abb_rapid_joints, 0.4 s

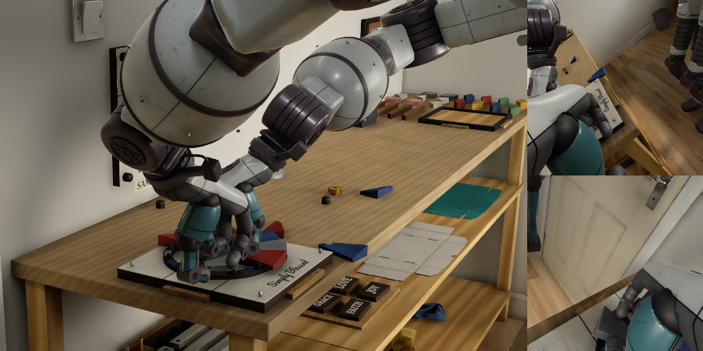R joints 91 0 -105 98 36 -58 75, 491 363 47, -7 8 -99, 73 69 0, 16, tips 24 32 134, 26 81 136, 9 56 79. L joints 75 101 -89 115 126 -50 -91, 366 494 93, 0 1 -100, -15 99 0, 28, tips 24 -25 134, 25 -91 135, 8 -54 93. Torso joints 511. Base. Camera -402 1255 531, 65 -72 -27, -74 -67 2
T_ROB_R: MoveAbsJ [90.9,-0.2,-105.0,98.2,35.5,-58.2,74.6], vmax, fine, tool0;
T_ROB_R: g_MoveTo 16.3;
T_ROB_R: Set_thumb [24.3,31.9,134.3];
T_ROB_R: Set_index [25.8,81.4,135.7];
T_ROB_R: Set_middle [9.0,55.8,78.9];
T_ROB_L: MoveAbsJ [74.8,100.8,-88.7,115.5,125.5,-49.9,-90.9], vmax, fine, tool0;
T_ROB_L: g_MoveTo 27.7;
T_ROB_L: Set_thumb [24.2,-24.7,133.5];
T_ROB_L: Set_index [24.6,-91.5,135.3];
T_ROB_L: Set_middle [8.3,-54.2,93.3];
Set_torso [510.6];
Set_base [0.0,0.0,0.0];

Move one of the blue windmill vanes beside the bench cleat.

T_ROB_R: MoveAbsJ [91.0,-0.4,-105.6,97.8,35.3,-57.6,75.1], vmax, fine, tool0;
T_ROB_R: g_MoveTo 0.9;
T_ROB_R: Set_thumb [26.8,48.9,128.3];
T_ROB_R: Set_index [29.2,62.9,125.3];
T_ROB_R: Set_middle [9.0,55.9,79.0];
T_ROB_L: Set_thumb [24.2,-24.2,133.6];
T_ROB_L: Set_index [25.1,-91.3,134.7];
T_ROB_L: Set_middle [8.0,-54.1,93.2];
Set_base [0.0,0.1,0.0];
